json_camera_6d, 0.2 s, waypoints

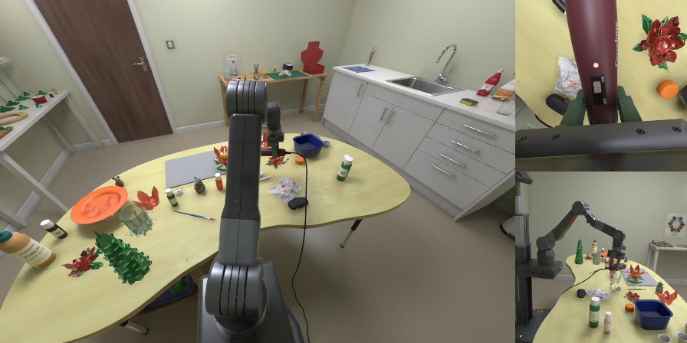R 95 -94 938, 14 76 63, 29 -64 71, 40. Base. Camera 738, 0 -75 -66
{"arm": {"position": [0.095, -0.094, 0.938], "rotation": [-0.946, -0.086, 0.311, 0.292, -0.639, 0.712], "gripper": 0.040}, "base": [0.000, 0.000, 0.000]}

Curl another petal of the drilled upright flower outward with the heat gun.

{"arm": {"position": [0.085, -0.060, 0.900], "rotation": [-0.957, -0.125, 0.262, 0.280, -0.634, 0.721], "gripper": 0.030}, "base": [0.000, 0.000, 0.000]}
